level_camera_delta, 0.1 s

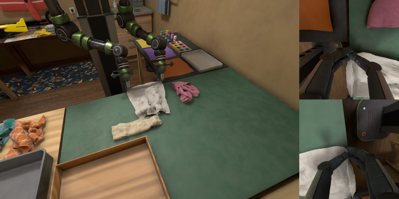R -164 566 698, -2 100 7, -32 -7 95, 0, tips 0 -6 145, 12 3 146, -12 6 146. L 54 566 773, -2 100 6, 22 7 -97, 0, tips 0 7 144, 12 -2 146, -12 -3 146. Base. Camera 600, -3 70 72, 100 4 0

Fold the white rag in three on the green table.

R493499512502500501500t500526484i500480489m500479489 L494499511502500501500t500475485i500519489m500521488 B500500500
